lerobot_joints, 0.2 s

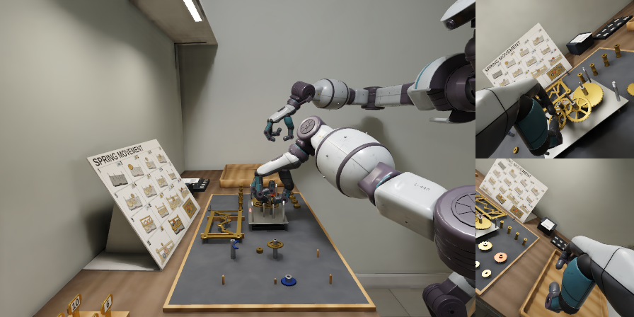R joints 84 88 -52 118 -106 61 -152, 640 -471 214, 0 0 -100, 100 9 0, 19, tips 24 31 133, 25 86 135, 9 54 93. L joints 81 29 -62 113 23 -91 58, 725 -3 73, 9 4 -100, -99 10 -9, 6, tips 24 -38 133, 27 -72 135, 9 -56 79. Torso joints 428. Base. Camera 794 851 357, 3 -99 -16, -100 -2 -3
{"right_j1.pos": 84.4, "right_j2.pos": 87.6, "right_j3.pos": -51.9, "right_j4.pos": 117.8, "right_j5.pos": -105.7, "right_j6.pos": 61.4, "right_j7.pos": -152.0, "right_grip.pos": 16, "right_thumb_x.pos": 24.1, "right_thumb_y.pos": 30.8, "right_thumb_z.pos": 133.4, "right_index_x.pos": 25.3, "right_index_y.pos": 85.6, "right_index_z.pos": 135.1, "right_middle_x.pos": 8.7, "right_middle_y.pos": 54.3, "right_middle_z.pos": 92.8, "left_j1.pos": 80.8, "left_j2.pos": 28.6, "left_j3.pos": -61.8, "left_j4.pos": 113.4, "left_j5.pos": 23.4, "left_j6.pos": -91.1, "left_j7.pos": 58.4, "left_grip.pos": 5, "left_thumb_x.pos": 24.1, "left_thumb_y.pos": -38.4, "left_thumb_z.pos": 133.0, "left_index_x.pos": 26.9, "left_index_y.pos": -72.4, "left_index_z.pos": 135.1, "left_middle_x.pos": 8.7, "left_middle_y.pos": -56.3, "left_middle_z.pos": 78.7, "t1.pos": 427.7, "forward.pos": 0.0, "left.pos": 0.0, "turn_left.pos": 0.0}

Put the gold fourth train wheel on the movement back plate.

{"right_j1.pos": 84.5, "right_j2.pos": 87.7, "right_j3.pos": -51.8, "right_j4.pos": 117.9, "right_j5.pos": -105.7, "right_j6.pos": 61.5, "right_j7.pos": -151.9, "right_grip.pos": 16, "right_thumb_x.pos": 24.4, "right_thumb_y.pos": 30.3, "right_thumb_z.pos": 133.2, "right_index_x.pos": 25.3, "right_index_y.pos": 85.7, "right_index_z.pos": 134.9, "right_middle_x.pos": 8.7, "right_middle_y.pos": 54.3, "right_middle_z.pos": 93.0, "left_j1.pos": 83.2, "left_j2.pos": 30.3, "left_j3.pos": -60.4, "left_j4.pos": 114.7, "left_j5.pos": 27.8, "left_j6.pos": -91.4, "left_j7.pos": 56.1, "left_grip.pos": 18, "left_thumb_x.pos": 24.1, "left_thumb_y.pos": -27.7, "left_thumb_z.pos": 134.0, "left_index_x.pos": 24.9, "left_index_y.pos": -86.9, "left_index_z.pos": 134.6, "left_middle_x.pos": 8.7, "left_middle_y.pos": -54.2, "left_middle_z.pos": 88.1, "t1.pos": 426.9, "forward.pos": 0.0, "left.pos": 0.1, "turn_left.pos": 0.0}
